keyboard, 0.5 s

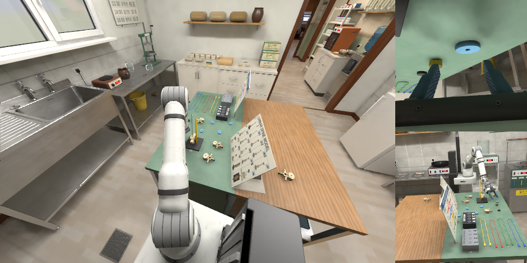R -145 722 787, -25 71 66, -94 0 -35, 64. Base. Head -68 43. Camera 777, 0 68 74, 100 0 0

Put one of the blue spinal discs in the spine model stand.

> a17 f32 w14 q2
